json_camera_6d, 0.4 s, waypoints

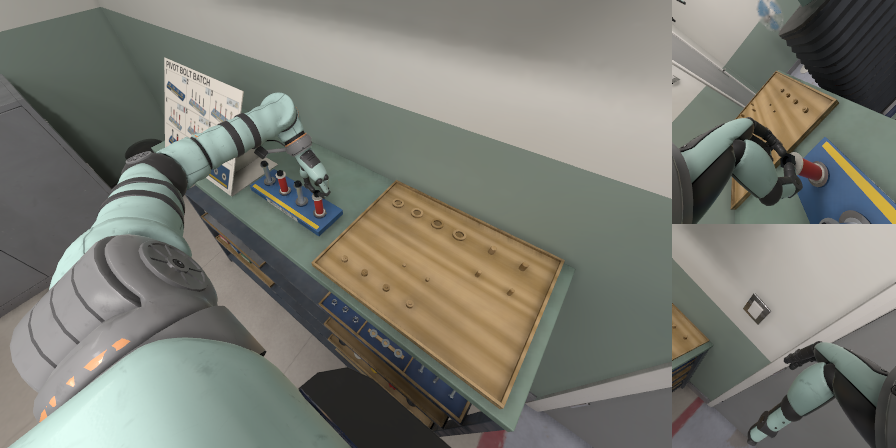R 509 47 19, 6 63 77, 64 -62 46, 81, tips 13 -10 103, 18 89 104, 3 90 105. L -46 -75 691, 6 63 77, -75 -48 45, 6, tips 15 -26 90, 15 -51 91, 5 -38 53. Base. Head 40 47. Camera 581, -6 -63 -78
{"right": {"position": [0.509, 0.047, 0.019], "rotation": [-0.763, -0.472, 0.441, 0.644, -0.615, 0.455], "gripper": 0.081, "thumb": [0.013, -0.010, 0.103], "index": [0.018, 0.089, 0.104], "middle": [0.003, 0.090, 0.105]}, "left": {"position": [-0.046, -0.075, 0.691], "rotation": [-0.653, 0.613, -0.444, -0.755, -0.477, 0.450], "gripper": 0.006, "thumb": [0.015, -0.026, 0.090], "index": [0.015, -0.051, 0.091], "middle": [0.005, -0.038, 0.053]}, "base": [0.000, 0.000, 0.000], "head": [0.702, 0.819]}

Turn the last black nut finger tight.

{"right": {"position": [0.508, 0.047, 0.018], "rotation": [-0.763, -0.472, 0.441, 0.644, -0.616, 0.455], "gripper": 0.081, "thumb": [0.013, -0.010, 0.103], "index": [0.018, 0.089, 0.104], "middle": [0.003, 0.090, 0.105]}, "left": {"position": [-0.047, -0.074, 0.690], "rotation": [-0.670, 0.601, -0.435, -0.740, -0.495, 0.456], "gripper": 0.000, "thumb": [0.016, -0.032, 0.088], "index": [0.016, -0.045, 0.089], "middle": [0.005, -0.038, 0.053]}, "base": [0.000, 0.000, 0.000], "head": [0.701, 0.819]}
